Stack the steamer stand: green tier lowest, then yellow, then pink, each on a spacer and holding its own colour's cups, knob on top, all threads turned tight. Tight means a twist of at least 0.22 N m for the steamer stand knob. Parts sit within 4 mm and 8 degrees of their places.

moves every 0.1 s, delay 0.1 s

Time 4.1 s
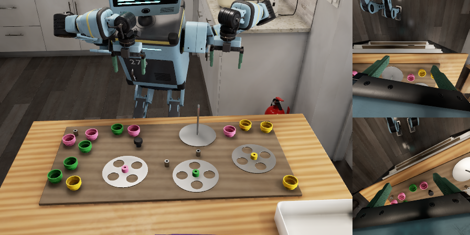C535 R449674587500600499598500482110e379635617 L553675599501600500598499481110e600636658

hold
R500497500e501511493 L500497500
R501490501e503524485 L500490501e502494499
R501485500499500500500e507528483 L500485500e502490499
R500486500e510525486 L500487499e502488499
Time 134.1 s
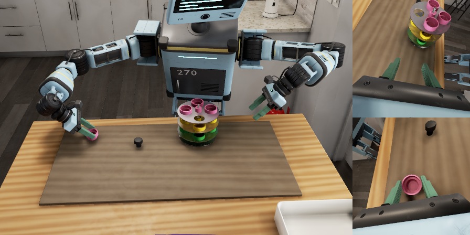C535 R413721541565574515523500403049e388673609 L573695535433574496495500600058e662659593

R536482494500492500500
R544481493500491500500
R548482492500491499500
R548482492500490499500e515493476
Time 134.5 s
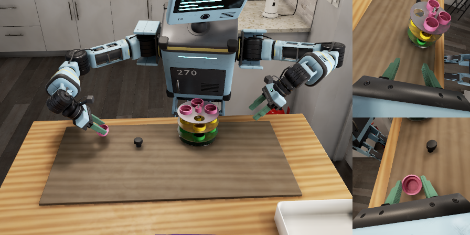C535 R427713538563575522533500406049e390672604 L573695535433574496495500600058e662659593

R548482493500490500500e517491474
R548482493500491500500e518492476
R548484493500491500500e521494474
R548482492500490500500e525493473
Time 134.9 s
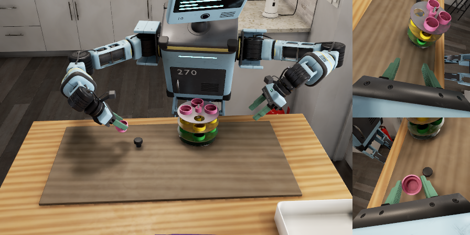C535 R448706535559574531546500411049e397669593 L573695535433574496495500600058e662659593

R549483493500490499500e527493473
R549482493500491499500
R548482493500491500500
R548482494500491500500
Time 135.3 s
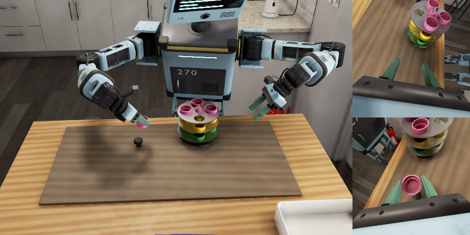C535 R469698532554574539559500419049e409665581 L573695535433574496495500600058e662659593

R548483494500491500500
R548483494500491500500
R549484495499490500500e546488479
R549485497499490500500e548488482
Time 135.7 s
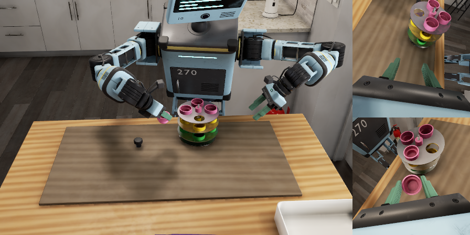C535 R490690529548574547569500428049e426662570 L573695535433574496495500600058e662659593

R549487499500491500500e550490485
R547490502500491499500e547491490
R543495506500492499500e540496493
R533500509500494500500e529499495
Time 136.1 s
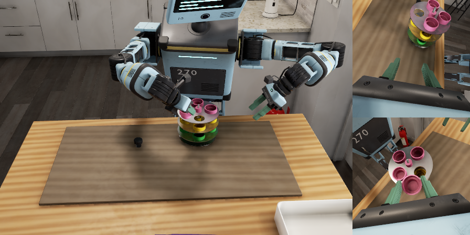C535 R512685529541574553579500439049e448657564 L573695535433574496495500600058e662659593

R521504510500496500500
R510502508
R503504504500499500500
hold
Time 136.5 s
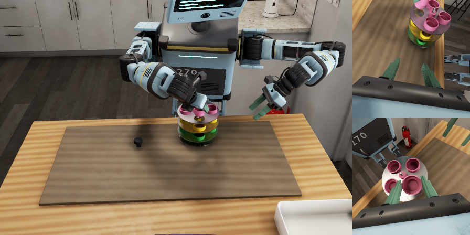C535 R522685533537574556583500444049e455657563 L574695535433574496495500600058e662658593

hold
hold
R501505502494500504500
R502510503489500507500
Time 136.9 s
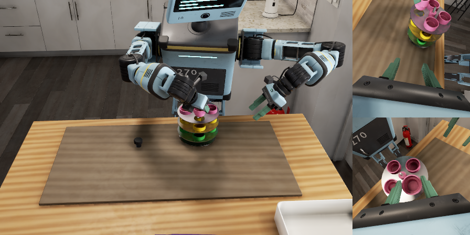C535 R522686533537574556584500445049e455658563 L573695535433574496495500600058e662658593

R501510503491500505500
R500509501496500502500
R500508500499500501500
R500508500501500500500
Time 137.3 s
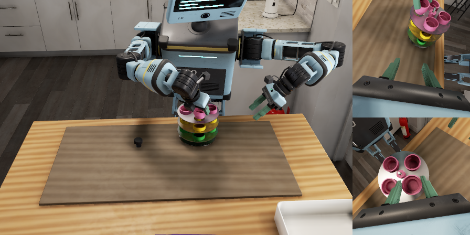C535 R523690534531583547583499445049e452656563 L573695535433574496495500600058e662658593

R500507500505500497500
R499507499509500494500
R499506498508500495500
R499505498505500497510
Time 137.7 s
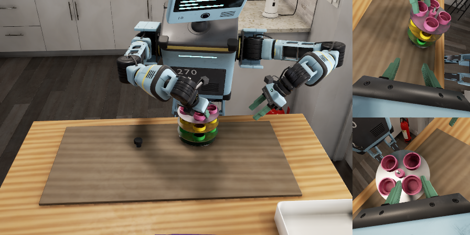C535 R522693534534578552584500445049e453660562 L573695535433574496495500600058e662658593

R500502500502500498509
hold
R500500500500500500500
R500499500
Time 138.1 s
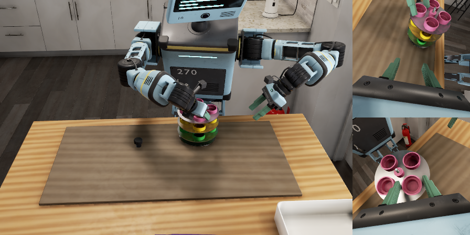C535 R522694534537574556584499445058e453662562 L573695535433574496495500600058e662658593

R500493500
R499487500
R493485499497498502500
R485487499495496504500
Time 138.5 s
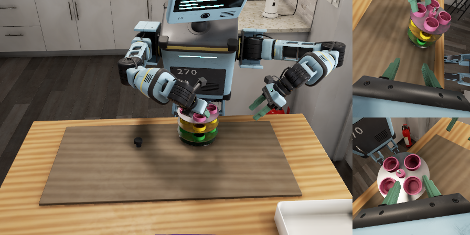C535 R522691533536575555584500445058e454661562 L573695535433574496495500600058e662658593

R472496498492495505500
R460506497489494506491e470490506
R453513496488493507500e466492508
R453517496487492507500e465495510
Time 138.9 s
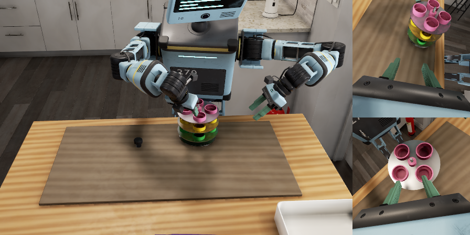C535 R508690532526585547588500452049e446656564 L573695535433574496495500600058e662659593

R454520497486492506500
R453522497486492506500
R453523495486492506500
R454524495486492505500
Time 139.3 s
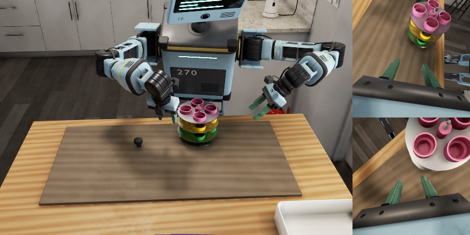C535 R488699531512595530593500463049e430655569 L573695535433574496495500600058e662659593

R456525494486493505500
R457525494487493504500e467506520
R462524495488493503500e472504519
R468522496489494503500e476505518
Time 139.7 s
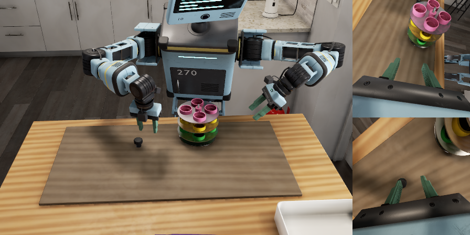C535 R469710528504599511596500474049e415658577 L573695535433574496495500600058e662659593

R478517497492496502500e483506513
R487514498495497502500
R494506498
R499501499499500500500
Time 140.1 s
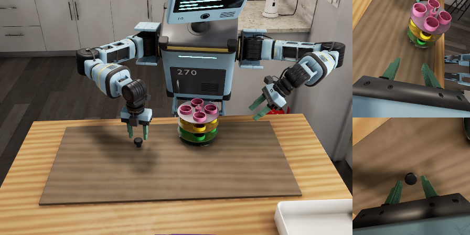C535 R460717527500600500598500480049e408661583 L573695535433574496495500600058e662659593

hold
hold
R500505501
R500510501
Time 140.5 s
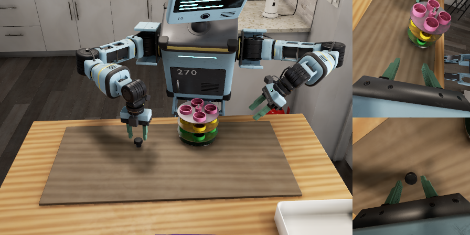C535 R460717527500600500598500479049e407661583 L573695535433574496495500600058e662659593

R500512501
R500511500
R500509500
R500506500
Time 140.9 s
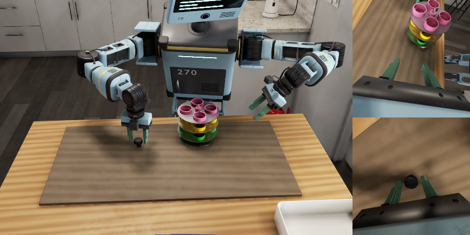C535 R460722527500600500598500479049e407663583 L573695535433574496495500600058e662659593

R500503500
hold
hold
R500500500500500500460
R500500500500500500460
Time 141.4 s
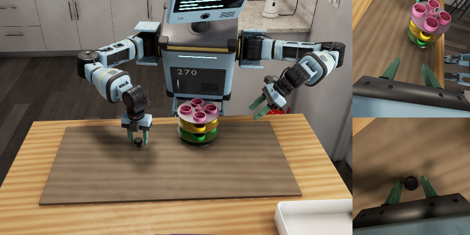C535 R460723527500600500598500479049e407664583 L573695535433574496495500600058e662659593

R500500500500500500460
R500500500500500500490
R502494499500500500490
R505485498500500500490
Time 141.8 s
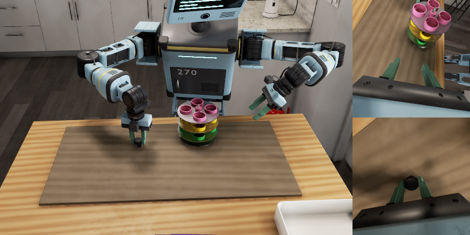C535 R460723527500600500598500479034e407664583 L573695535433574496495500600058e662659593

R514476497500498500500
R525470497500496500500
R533467496500493500500
R539469496500490500500
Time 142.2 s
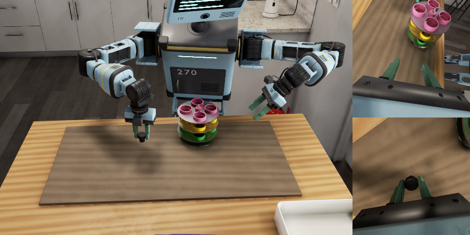C535 R466714526500600500598500482034e411660580 L573695535433574496495500600058e662659593

R541471497500489500500e530482483
R542472498500489500500
R543473502500488500500
R543474506500488500500
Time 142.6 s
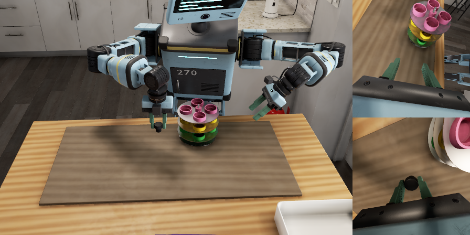C535 R483701525500600500600500498034e424653573 L573695535433574496495500600058e662659593

R542474510500489500500
R541475515500489500500
R539476520500488500500
R538478524500488499500
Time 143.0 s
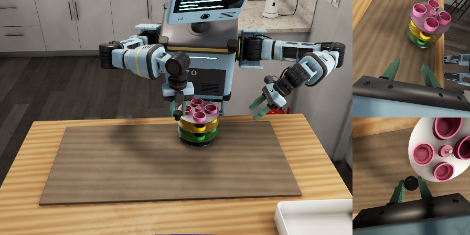C535 R502690529500600500599500515034e437647568 L573695535433574496495500600058e662659593

R535482525500491499500e522485499
R531487525500495500500
R523495520500498500500
R513503514
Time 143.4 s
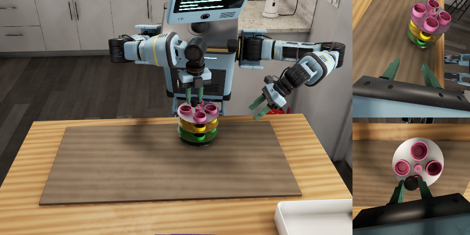C535 R517682540500600500596500528034e447641568 L573695535433574496495500600058e662659593

R505506508
hold
hold
hold
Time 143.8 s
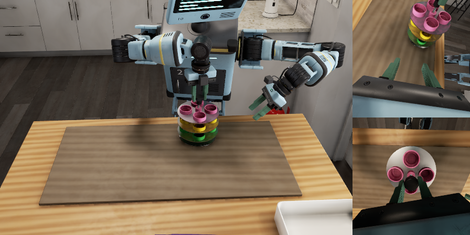C535 R521683544500600500596500529034e449641567 L573695535433574496495500600058e662659593

R500501500
R499503500
R499506500
R500507500
R500507500
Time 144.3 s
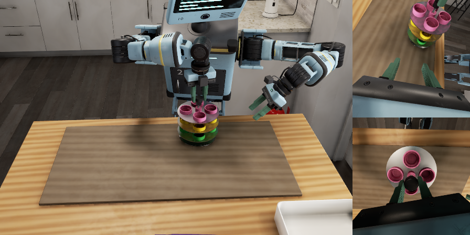C535 R521684544500600500596500529034e448642567 L573695535433574496495500600058e662659593

R500507500
hold
hold
hold
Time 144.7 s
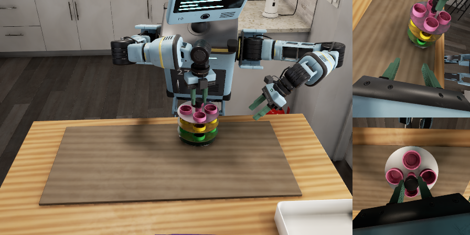C535 R521687544500600500596500529034e448643567 L573695535433574496495500600058e662659593

hold
R501500498499523500500
R501501498499546501500
R500501498499555501500e500488504
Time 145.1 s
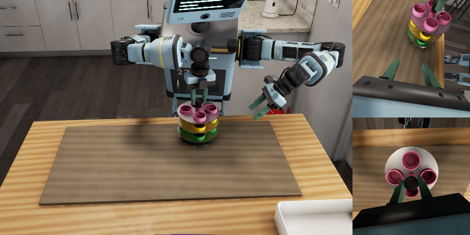C535 R521687545500600500599500517034e448643567 L573695535433574496495500600058e662659593

R500502498499556501500
R500502498499557501500
R500502498499557501500e502487505
R500502499500557502500
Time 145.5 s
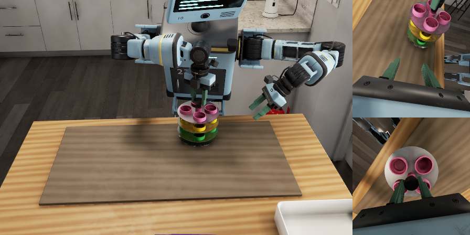C535 R521687544501600500579499439034e448638568 L573695535433574496495500600058e662659593

R499502499500556502500
R499502499500556501500
R499502499500557501500e504485506
R499502499500557502500
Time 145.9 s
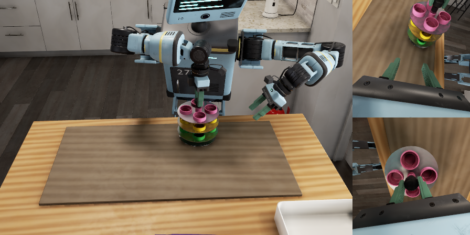C535 R521687544501600500508500400034e448633571 L574695535433574496495500600058e662659593

R499502499500556502500
R499502500500556501500e505485508
R499502500500557501500
R499502500500557501500
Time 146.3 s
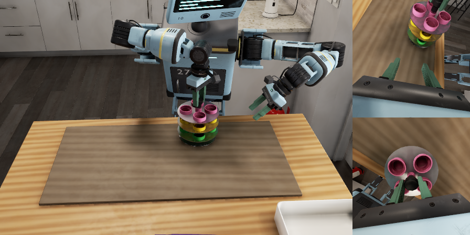C535 R521687544501600500432500427034e450626574 L573695535433574496495500600058e662659593

R499502500500556501500
R499502500500556502500e510482510
R500502500500556502500
R500502500500556502500
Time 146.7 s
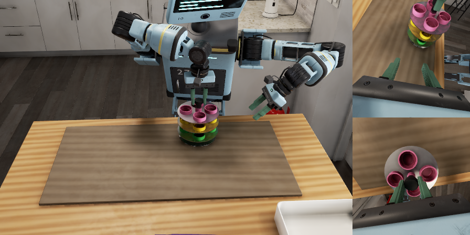C535 R521687544501600500400501502034e452620578 L573695535433574496495500600058e662659593

R500502500500556502500
R500502500500556503500e517483513
R500502500501556503500
R500502500501556502500
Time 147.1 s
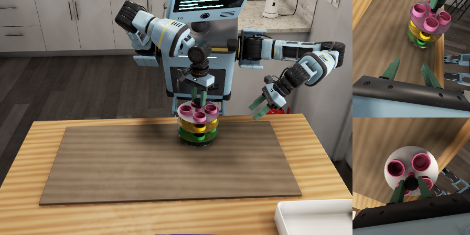C535 R521687544502600499434502575034e456613583 L573695535433574496495500600058e662659593

R500502500501552501500
R500502500501533501500
R500502499501512501500
hold
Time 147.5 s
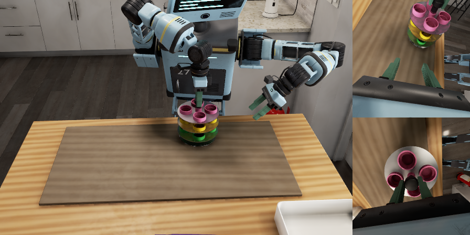C535 R521687544501600499498501600034e462607588 L573695535433574496495500600058e662659593

hold
R501502499501500501510
hold
R500502499501500500500
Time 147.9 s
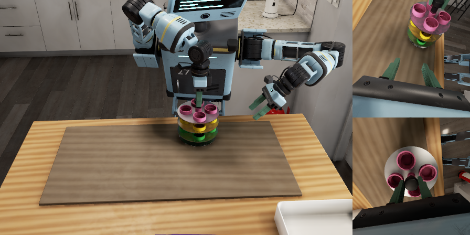C535 R521687544500600499500501600041e462607588 L573695535433574496495500600058e662659593

hold
R500500501501487500500e491509492
R501500502501464500500e474529474
R500500500500449499500e468542466
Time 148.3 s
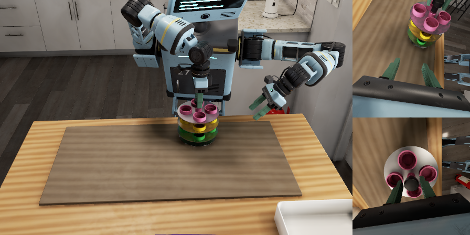C535 R521688544500600500485500599044e461609586 L574695535433574496495500600058e662659593

R499500498500445499500
R500501499500444500500
R501499500500444500500
R501500501501444499500
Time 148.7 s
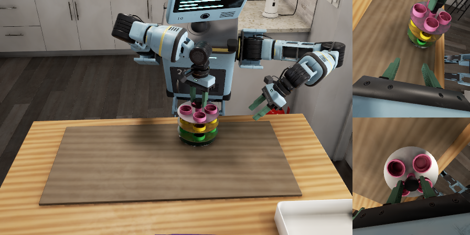C535 R521688544500600500417500556044e451623576 L573695535433574496495500600058e662659593

R500501500501444499500
R499501500500443499500
R500500500500443500500
R500500500500444500500
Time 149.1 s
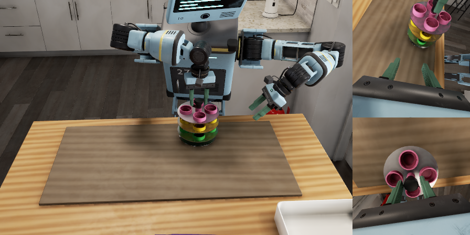C535 R521688544500600500403500475044e449630572 L573695535433574496495500600058e662659593

R501500500501444500500e499512495
R500500500501445499500e498506498
R500500500501447499500
R500500500500447500500e500507497
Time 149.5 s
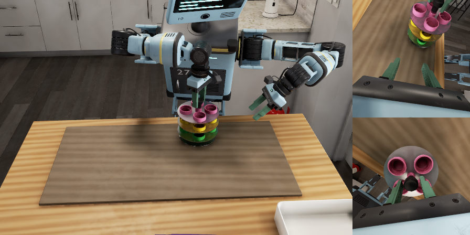C535 R521688544500600500453500412044e448635570 L573695535433574496495500600058e662659593

R500501500500446500500
R501500500501445499500
R500500500501444499500
R500500500500443500500e500509497
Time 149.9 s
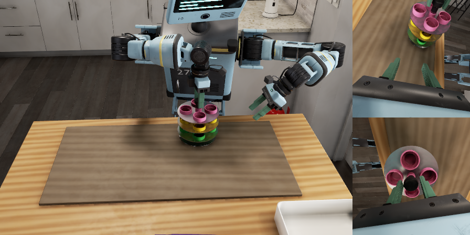C535 R521688544500600500532500405044e448639568 L573695535433574496495500600058e662659593

R500500500500443500500
R500500500501444500500
R500500500501444500500
R500500500501444499500e500507498
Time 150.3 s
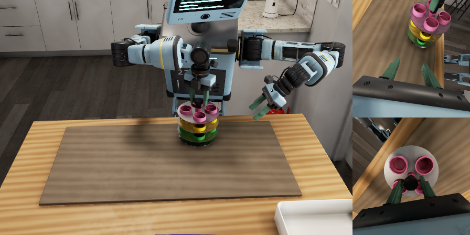C535 R521688544500600500592500461044e448644566 L573695535433574496495500600058e662659593

R500500501501443499500
R500500500500443500500
R500501500500444500500
R500501500501453500500
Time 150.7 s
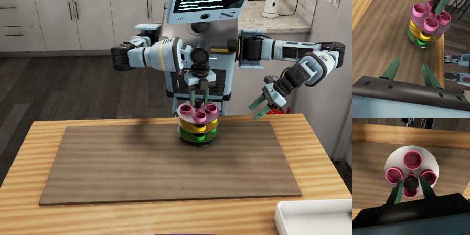C535 R521687544500600500590500543044e448648565 L573695535433574496495500600058e662659593

R500500500500474500500
R500500500500492500500
R500500500
hold
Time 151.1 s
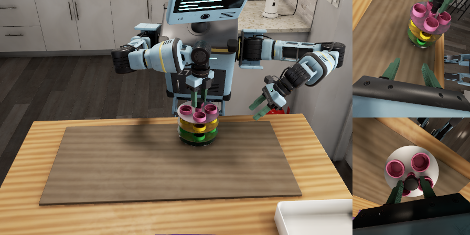C535 R521688544500600500571500571044e449650565 L573695535433574496495500600058e662659593

R500500500500500500460
R500500500500500500460
R500500500500500500460
hold
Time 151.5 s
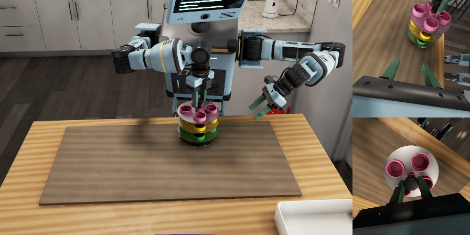C535 R521688544500600500571500571034e449650565 L573695535433574496495500600058e662659593

R500500500500509500500
R500500500500531500500e499492502
R500500500499548500500
R500500500499555500500
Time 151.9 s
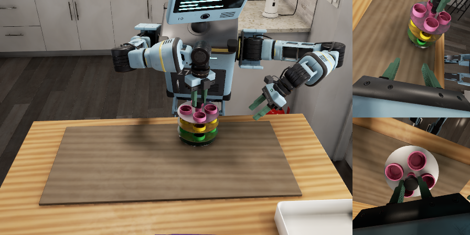C535 R521688544500600500589500546034e448649565 L573695535433574496495500600058e662659593

R500500500500556501500
R500500500500556501500
R500500500499556501500
R500500500499556501500e500487504
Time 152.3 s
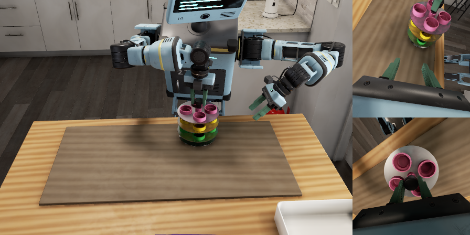C535 R521688544501600500594499465034e448646566 L573695535433574496495500600058e662659593

R501500500500557502500
R501500500500557502500
R500500500500556501500
R501500500500556501500
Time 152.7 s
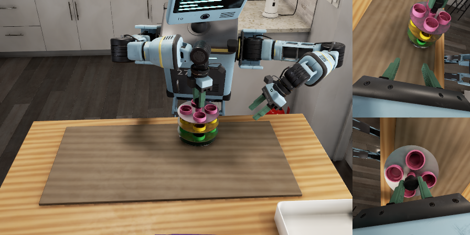C535 R521688544500600499537499407034e448641567 L573695535433574496495500600058e662659593

R501500500500556501500e503485505
R501500499500556501500
R501500499500556501500
R501500499500557501500
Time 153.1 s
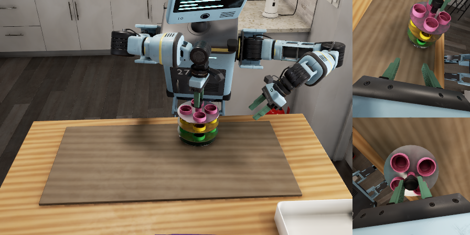C535 R521688544500600500455500410034e448636569 L573695535433574496495500600058e662659593

R501500499499557501500
R501500499499556501500e503485507
R500500498499556501500
R500500498499556501500
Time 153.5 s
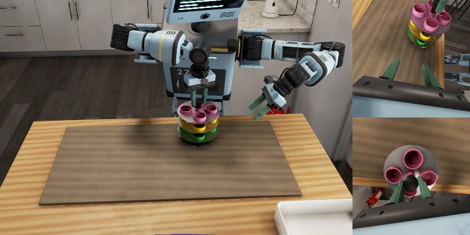C535 R521688545501600501404501474034e449630572 L573695535433574496495500600058e662659593

R500500498499556502500e507482509
R500500498499557502500
R499501498499557503500
R499501499500556503500
